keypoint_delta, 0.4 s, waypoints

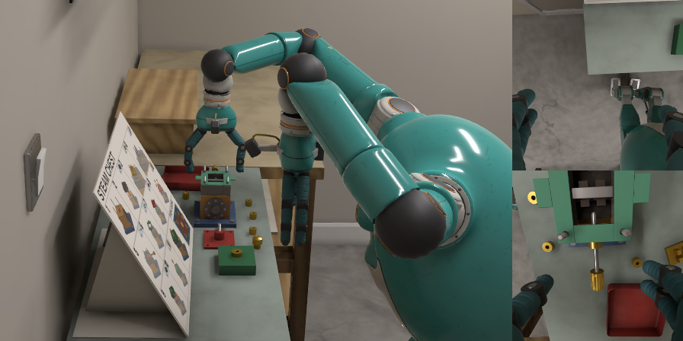R -64 703 1816, 0 100 1, -100 0 -6, 95, tips 0 -57 146, 12 56 147, -12 55 147. L 84 572 1262, 0 100 1, 4 -1 100, 126, tips 0 75 145, 12 -74 147, -12 -74 147. Camera 792, 2 36 93, 100 -4 0

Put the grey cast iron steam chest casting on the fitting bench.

R500493500504500500496500500t500499500i500501500m500501500 L500500500
